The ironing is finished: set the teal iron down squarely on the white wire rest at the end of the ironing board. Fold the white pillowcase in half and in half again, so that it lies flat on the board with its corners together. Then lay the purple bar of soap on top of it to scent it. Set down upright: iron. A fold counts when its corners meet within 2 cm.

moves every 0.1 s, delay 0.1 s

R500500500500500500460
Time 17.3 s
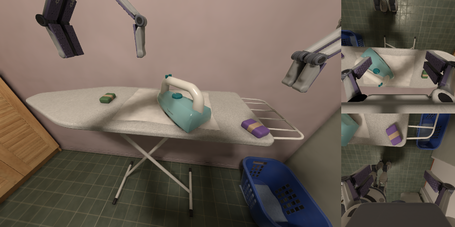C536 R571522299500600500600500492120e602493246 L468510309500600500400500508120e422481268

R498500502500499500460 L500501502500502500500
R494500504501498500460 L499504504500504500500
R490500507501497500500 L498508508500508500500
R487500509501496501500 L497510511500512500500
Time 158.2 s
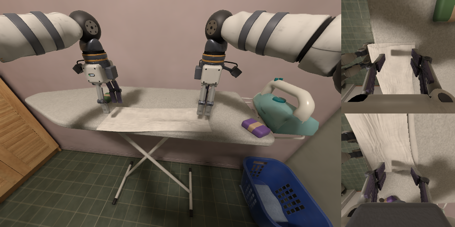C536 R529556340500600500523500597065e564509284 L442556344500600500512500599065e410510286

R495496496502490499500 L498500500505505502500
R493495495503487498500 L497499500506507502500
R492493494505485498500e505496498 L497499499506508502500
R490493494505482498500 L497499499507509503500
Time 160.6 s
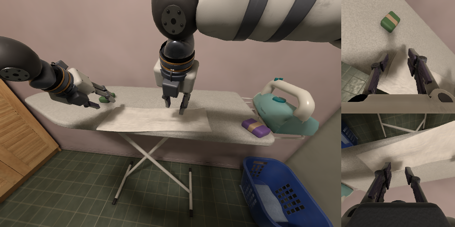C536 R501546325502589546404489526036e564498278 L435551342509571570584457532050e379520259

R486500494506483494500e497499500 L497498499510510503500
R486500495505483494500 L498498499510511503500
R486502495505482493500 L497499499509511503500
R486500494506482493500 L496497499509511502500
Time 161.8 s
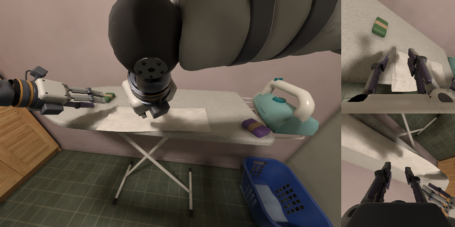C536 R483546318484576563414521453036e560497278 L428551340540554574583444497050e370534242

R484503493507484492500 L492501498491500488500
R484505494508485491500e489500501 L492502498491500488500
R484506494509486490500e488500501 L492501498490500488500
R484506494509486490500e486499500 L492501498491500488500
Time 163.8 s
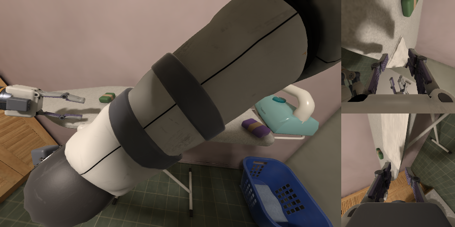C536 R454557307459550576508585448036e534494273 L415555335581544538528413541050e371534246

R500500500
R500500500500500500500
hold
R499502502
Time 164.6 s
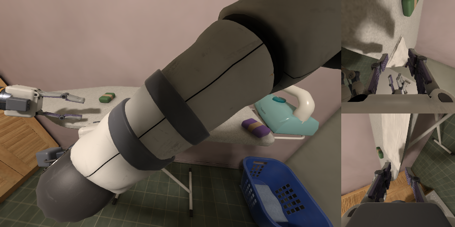C536 R451560310459547578509587452036e532496274 L415555335582544537528413541050e371534246

R487513515506498500500
R490509514504498500500e491514505
R492506512502499501500
R495502512
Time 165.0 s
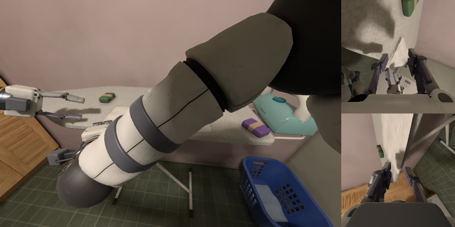C536 R446564316457542580510590458036e526501276 L415555335582544537528413541050e371534246

R495500511501500500500
R497498509
R498496506
R499493504
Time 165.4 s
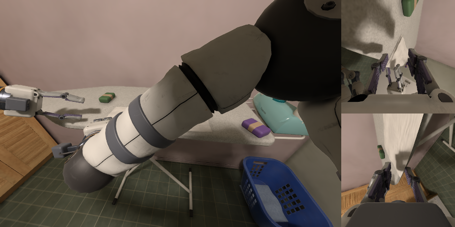C536 R445564320457541581510591459036e525503276 L415555335582544537528413541050e372534246

R500492504
R500493505
R500494506
R500494506
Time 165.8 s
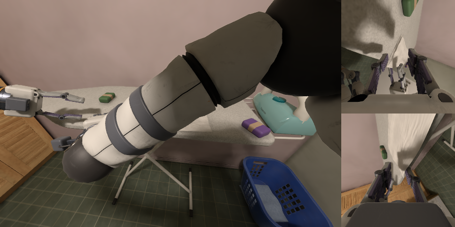C536 R444561322457541581510591459036e526502276 L415555335582544537528413541050e371534246

R500495507
R500497508e502503503
R500499508
R500500506
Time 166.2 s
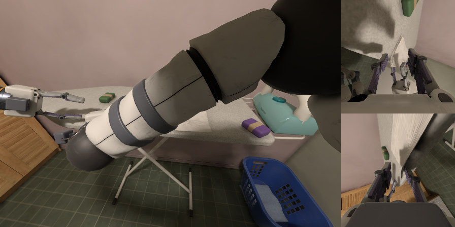C536 R444560325457541581509591459036e527502276 L415555335582544537528413541050e371534246

hold
R500500501
hold
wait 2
R499500500500500500464
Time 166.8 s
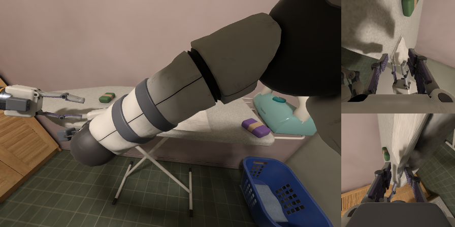C536 R444560327457541581509591459036e527502277 L415555335582544537528413541050e371534246

hold
hold
hold
hold
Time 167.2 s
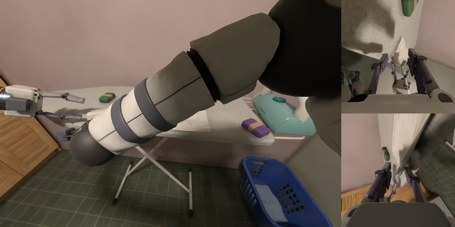C536 R444560327457541581509591459030e527502277 L415555335582544537528413541050e371534246

hold
hold
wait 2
R503496500499501502500
R505491501499502503500
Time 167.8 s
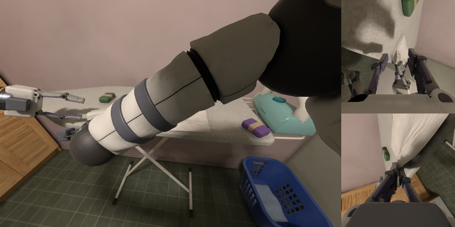C536 R444560327457541581509591459002e527502277 L415555335582544537528413541050e371534246

R508485502498503505500
R510481502498504507500
R511479502498505507500e515493501
R510480503498505507500
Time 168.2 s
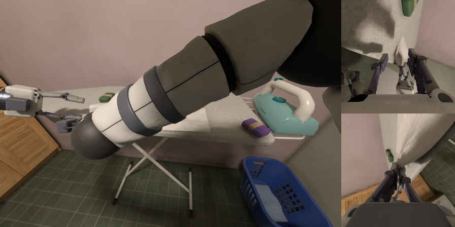C536 R447554327457540581501590457002e531499276 L415555335582544537528413541050e371534246

R508485502499504506500
R506490502499502504500 L500501500
R503494501
hold
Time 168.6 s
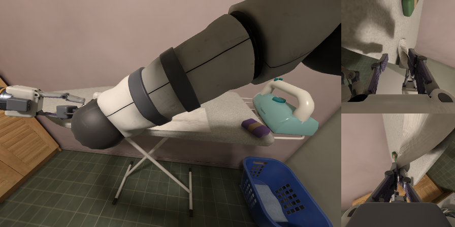C536 R451548328459538583492589455002e536497277 L415555335582544537528413541050e372534246

hold
hold
hold
L504500500498499499530
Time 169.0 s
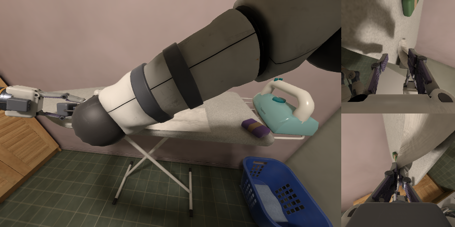C536 R451547328459538583492589455002e536497276 L415555335582544537528413541050e372534246

L509500500496499497500
L515499500493498496500
L520499500490497494500
L526498501487496492500
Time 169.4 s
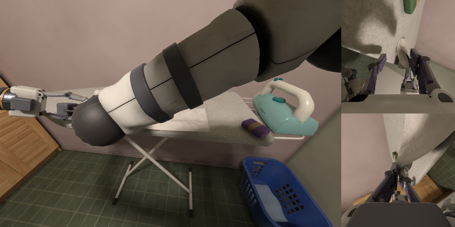C536 R451547328459538583492589455002e536497276 L419555335582544536524415547069e372534247

L529498501486496492500
L528499501488496493500
L525499500491497494500
L524501501
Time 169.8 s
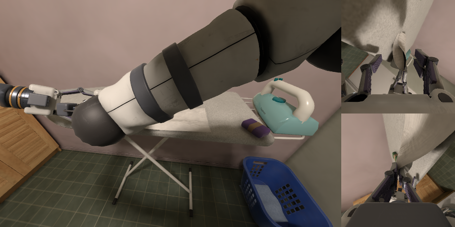C536 R451547328459538583492589455002e536497276 L430555335585541533513423563080e372532249

L522502502498500498500
L521502502
L520502502500500500500
L520502502
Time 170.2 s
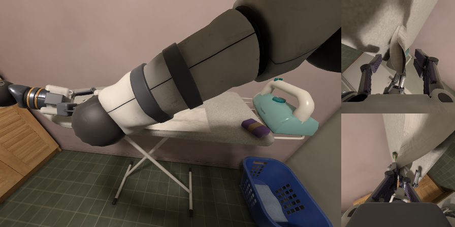C536 R451547328459538583492589455002e536497276 L440555336586540532509426567080e374531252

L520502502
L517501504502500500500
L513500507504501501500e503500509
R500500498 L508499510506503502500e504500511
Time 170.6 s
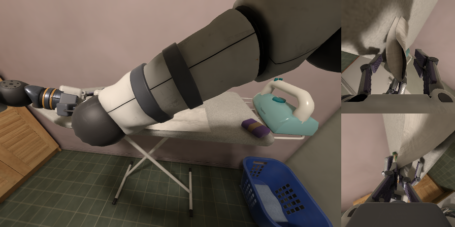C536 R451547328459538583492589455002e536497276 L448556337586540532510426566080e375530255

R500500497 L503499512508504502500e505500512
R499500496 L501497514509504502500e505498511
R499501496 L501498514509504503500e505499511
R500501497 L501497514509504503500
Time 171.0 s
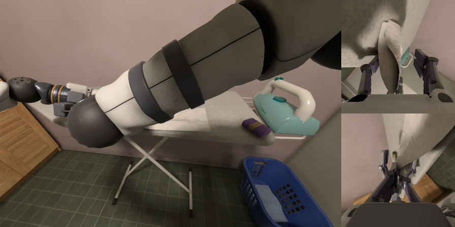C536 R451547327459538583492589455002e536496276 L450555342586539532515419557080e377529260

R500501497 L501498514509503503500
R499501496 L500498514509503502500
R499502495 L500498513509503502500
R499501496 L500498513509503502500
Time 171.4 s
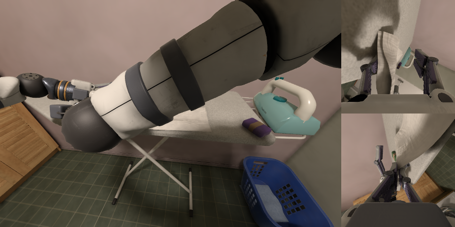C536 R451547325459538583492589455002e536496276 L451553347587538532521413545080e380528264

R500501497 L500498513508503503500
R500501497 L500498511507503502500
L500499509506502501500
L500500505503501501500
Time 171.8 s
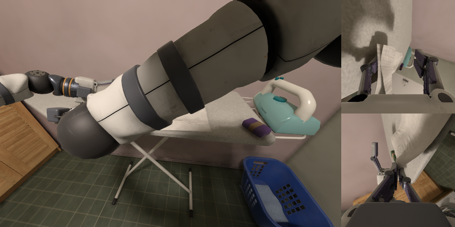C536 R451547323459538583492589455002e535496275 L450552352587537532526410534080e383529269

hold
hold
R500500499
hold
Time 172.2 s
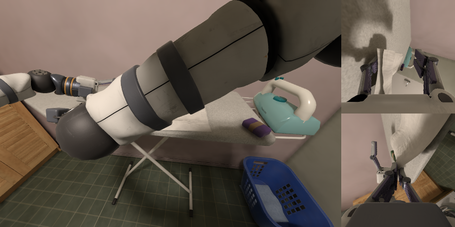C536 R450547323459538583492589455002e535496275 L451552354587537532528409531080e384529270

L500500500500500500460
L500500500500500500460
L500500500500500500460
hold
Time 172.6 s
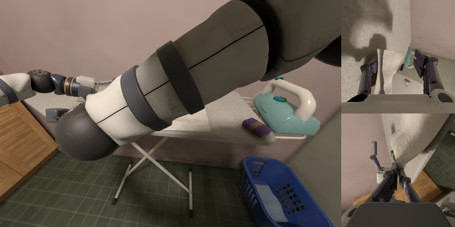C536 R450547323459538583492589455002e535496275 L451552354587537532527409531079e384529270

L500500500500500500460
L500500500500500500460
L500500500500500500468
hold
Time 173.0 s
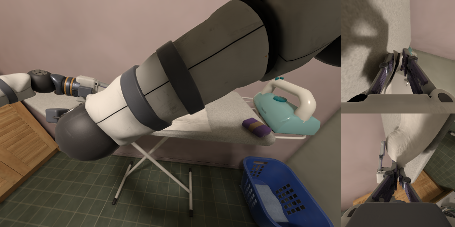C536 R450547323459538583492589455002e535496275 L451552354587537532527409531010e384529270

hold
hold
hold
hold
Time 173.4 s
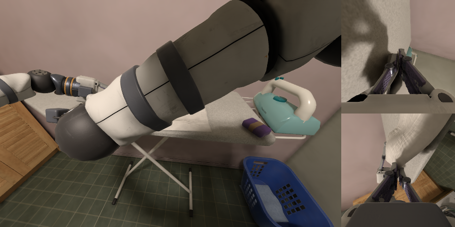C536 R450547323459538583492589455002e535496275 L451552354587537532527409531003e384529270

R501498500500502502500 L501498499501500501500
R502496500500503504500 L502495499501500503500
R504494500500505508500 L504490499502500506500
R507491501500507511500 L506486499504501509500
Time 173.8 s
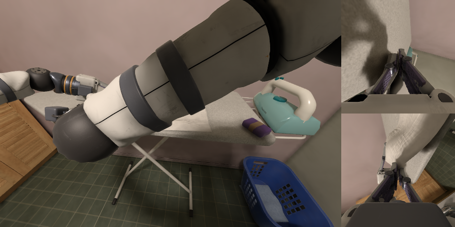C536 R451546323460536584487588455002e535496275 L451551354586539533530409530003e384528270

R509489501500509513500 L507484499505501511500
R510488500500509514500e504504505 L509483499505501512500
R511489500500509516500 L510483500505501513500
R512489500501509516500 L512484500505501513500
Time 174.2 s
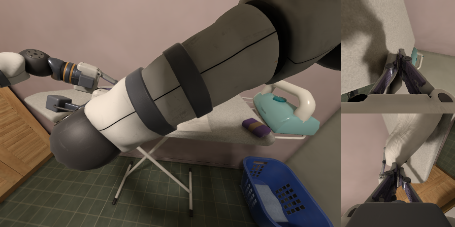C536 R455542323464529589465584458002e537497276 L454545353579550535544413523003e385522270

R512491500501509516500 L513486500504501513500e510483504
R512489499501508516500 L514485499505501513500
R514490499501508516500 L515486500505502514500
R515491499501508516500e506506505 L516486499505502514500
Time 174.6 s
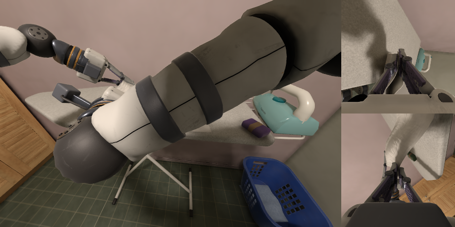C536 R460538323469520593442573465002e539498278 L460539353569562537560422516003e390514272

R515492500501507516500 L516487499505502513500
R516493500502507516500 L516488500505502513500
R517493499502507516500 L517489500504502513500
R517494499502507517500 L518490499504502514500
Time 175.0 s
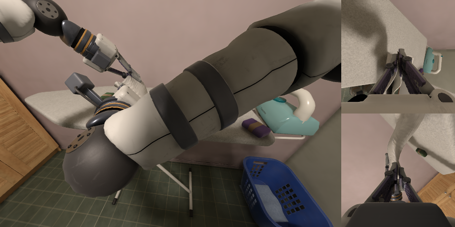C536 R467534323475511596423558473002e542500280 L467534353558571540575434509003e397505273

R517495499502507516500e501496498 L518491499505502514500
R518496499503506516500e498491494 L518491500505502514500
R518496498503506517500e498491494 L519492499505503514500
R519497498503506517500e498494496 L520493499505503514500
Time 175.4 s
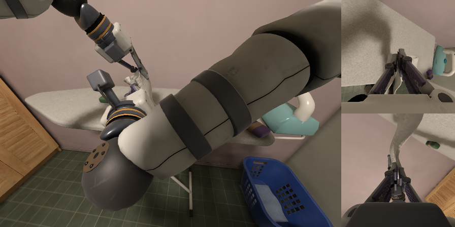C536 R474532323481501598409538482002e543499279 L474530353544579543587450503003e407496275

R519498499503505516500e498495496 L520495500505503514500
R519499499504505517500e498494496 L521495500504503514500
R520500499503505517500e498495496 L521497499504502513500
R520501498501505516500e499496497 L521497499504502512500
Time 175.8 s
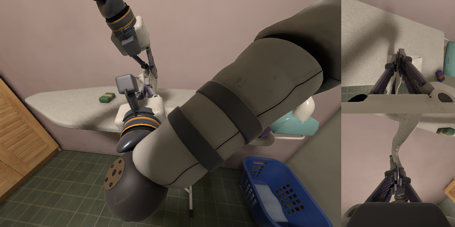C536 R482531322489492599402516490002e543497278 L483528352529584546595469496003e419490276

R521500497499506516500e502495497 L521498498504502510500e525494503
R521501498496506516500e504494496 L522500498504501508500e521499505
R521503498495507516500e506494496 L522502499505501508500e521500504
R521503497495507516500e505494496 L521502498504501508500
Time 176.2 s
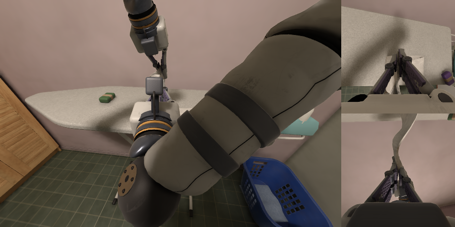C536 R491532322498492600400492497002e544495276 L492528351518585550598483493003e430487278

R520504497496507517500e505495497 L521503498504501507500
R519505497496507516500e504494496 L521504499504501507500
R518507497497506515500e502495496 L519506499504501507500
R516505498498506514500e501495496 L516505499504501506500
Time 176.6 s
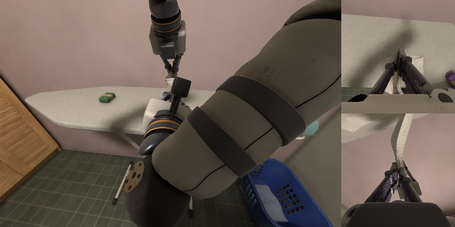C536 R500533321509498600405469508002e546492275 L501529350509584554599495491003e441486278

R511504498498505510500e500495496 L511504500503501504500
R506503498498503506500e500496497 L507503500502501503500
R502502499e500497498 L503502501
R501501499499500501500
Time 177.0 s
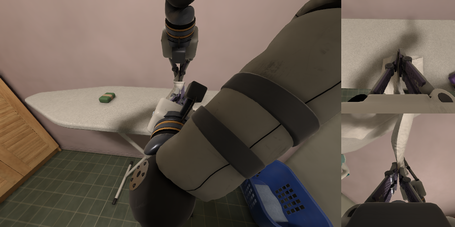C536 R504535320514500599410458513002e546491273 L505530349505582557599501490003e447486278

hold
R499500499499500500500
hold
hold
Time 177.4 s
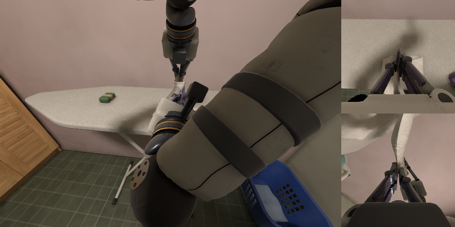C536 R504535320515501599411457514002e546490273 L505531350505582557599501490003e447486278

R502502499499501502500 L502501501
R504503499499502504500 L504502501501500502500
R508505500499503508500e501500500 L509505500502501504500
R512507500499505511500e501498498 L512507500503501505500
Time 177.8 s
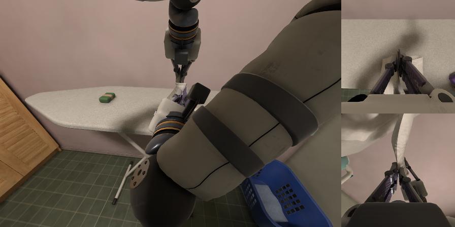C536 R505536320517501599413453515002e546491274 L507531350503582557599503490003e449486278

R514509499499507514500e502501501 L515510499504501506500
R515511499498508516500e503503502 L516512499504501507500
R516512499498508516500e502500501 L517512499503502506500
R516514499498508516500e502499500 L516514499503502505500
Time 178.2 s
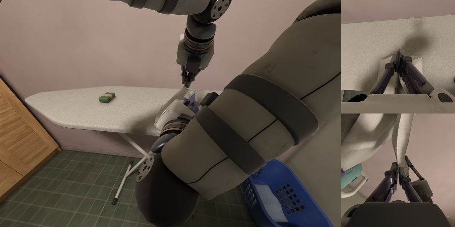C536 R511539320525507597426437524002e547491274 L513535349497579561599513489003e457487277

R514515499497508516500e502499500 L515514499503501504500e516508502
R513517499496508516500e505503503 L514517499503501504500e514512505
R513517499497508516500e505503503 L513517499503501504500e512512505
R512519499497509516500e503503502 L511518499503501504500e511512505
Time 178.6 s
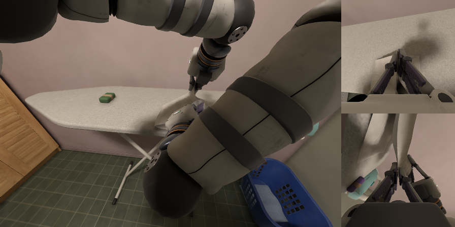C536 R517546320533516593445423533002e548491274 L519542348492577564597519489003e465491278

R509519499497509516500e502505504 L510517500503501504500e509513506
R507519499497509516500e501505504 L508518500502501503500
R506519500498510516500e498504503 L507518501502501503500
R505520500498510515500e499507505 L505519501503501504500e507511504
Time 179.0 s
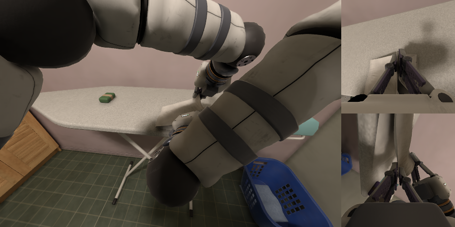C536 R521553320539526588469414540002e548493275 L523549348488574566596525489003e469497280

R503519500498509514500 L503518501503501504500e504512506
R502517500498508513500 L502516501502501503500e502509504
R500513500499506509500e500506504 L501512501501501502500e502506503
R500508499499504506500e497501500 L500507500
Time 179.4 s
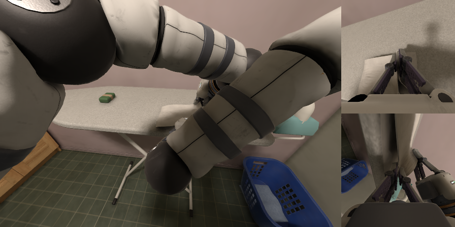C536 R522561320544536582491410543002e548497278 L525557348485571569595530489003e473501282

hold
hold
R500501500
hold
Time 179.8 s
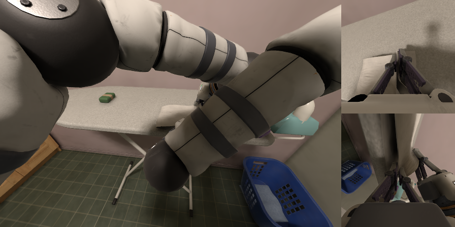C536 R522562320545537581495410544002e548497278 L525557347485571569595531489003e473502282

hold
R500499500499500500516
R500496500
R499495500
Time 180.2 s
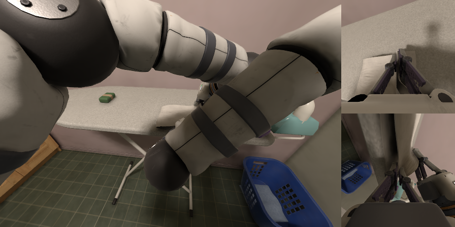C536 R522561320545537581495410544002e548497278 L525557347485571569595531489003e473502282

R499495500
hold
hold
L500500500
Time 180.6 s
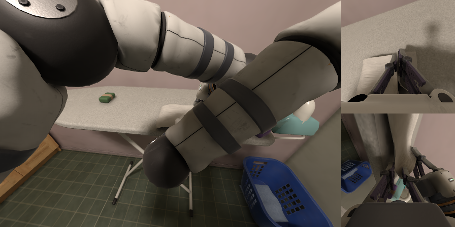C536 R522560320545538581495410544018e549495277 L525558348485571569595530489003e473502282

hold
R500500501
hold
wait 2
R499500494501500501500
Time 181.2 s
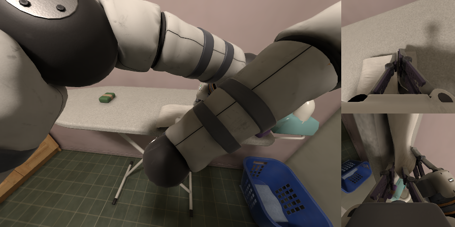C536 R522560320545538581495411544018e549495277 L525558348485571569595530489003e473502282

R499501489501501501500
R499501485501501502500
R499501484501501502500
R499500484501501502500e492495495
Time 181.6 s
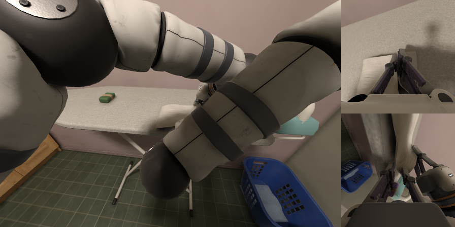C536 R522560316545538581497410543018e547495277 L525558348485571569595530489003e473502282

R502499483501501502500e490490491
R507497481501501502500e496489491
R512496480501502502500
R513497482501502502500
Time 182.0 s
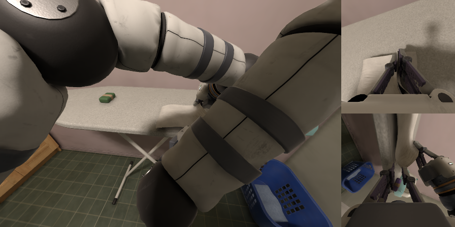C536 R523560309544537582500409541018e545492274 L525558348485571569595530489003e473502282

R511496487
R506497493
hold
R500501500
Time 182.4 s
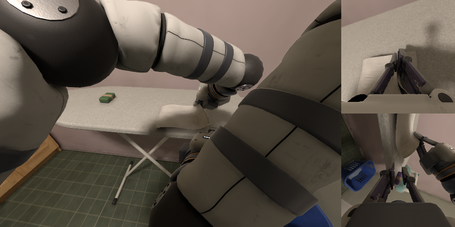C536 R527558303545537581503409540018e547490273 L525558348485571569595530489003e473502282

hold
hold
L500498500500500500540
L501496500500501499540
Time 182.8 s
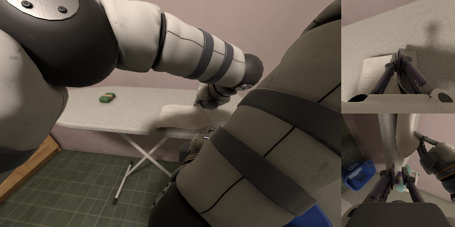C536 R527558303545537581503409540018e547490273 L525558348485571569595530489003e473502282

L503495500500501498540
L506496499500500497540
L508497499499500496540
L509497499499500495526
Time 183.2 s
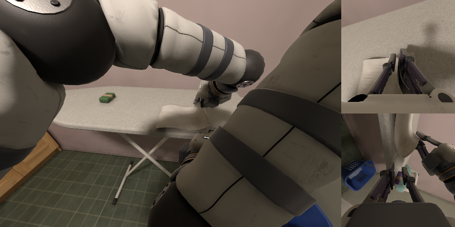C536 R527558303545537581503409540018e547490273 L526556348488571569595528488021e473501282

L510497499500500494500
L511496499500500494500
L509492498499500493500
L506487497498500492500
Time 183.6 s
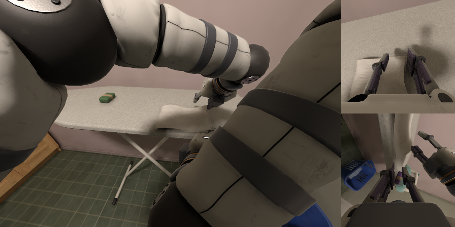C536 R527558303545537581503409540018e547490273 L530555347493572569597520488047e473501282

L500478496496500491500
L492472495494500490500e476488503
L474476495491500493500e465487506
L458485496487500497500e457490507
